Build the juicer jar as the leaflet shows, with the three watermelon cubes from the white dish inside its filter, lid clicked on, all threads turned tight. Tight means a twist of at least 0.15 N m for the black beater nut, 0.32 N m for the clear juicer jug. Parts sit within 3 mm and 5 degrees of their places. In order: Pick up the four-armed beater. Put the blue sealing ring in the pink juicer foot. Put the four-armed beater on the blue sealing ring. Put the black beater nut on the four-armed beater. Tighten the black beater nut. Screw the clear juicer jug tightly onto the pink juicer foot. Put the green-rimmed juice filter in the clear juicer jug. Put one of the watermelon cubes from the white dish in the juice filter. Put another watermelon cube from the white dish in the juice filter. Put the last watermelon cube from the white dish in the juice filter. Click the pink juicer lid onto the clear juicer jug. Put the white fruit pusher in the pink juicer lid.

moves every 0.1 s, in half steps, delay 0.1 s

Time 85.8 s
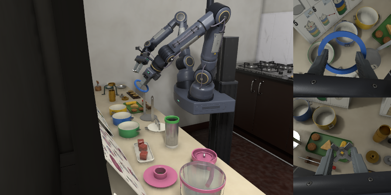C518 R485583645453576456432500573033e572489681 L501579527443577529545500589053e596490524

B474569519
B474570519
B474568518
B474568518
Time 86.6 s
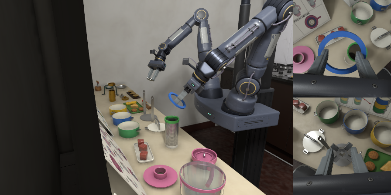C518 R511583582458576451424500565033e596489624 L540579467440577523536500593053e637489471

B479555515
B480553514
B482548513
B484544512
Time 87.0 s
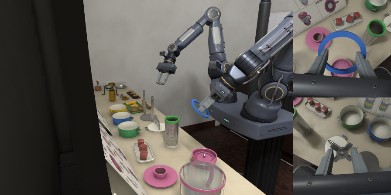C518 R524583557460576449422500562033e607489602 L558579443439577520532500595053e654489451

B485540511
B487536510
B489530508
B491526507
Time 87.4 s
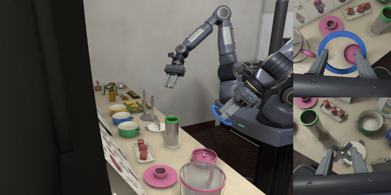C518 R534583538462576448420500560033e615489587 L572579426438577518529500596053e667490438

B492521506
B494515504
B497509502
hold
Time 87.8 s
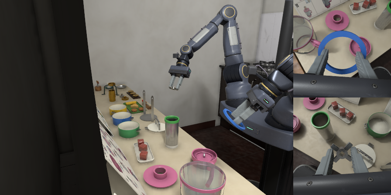C518 R538583532462576448419500559033e619489581 L577579420438577518528500596053e673490432

hold
hold
hold
hold
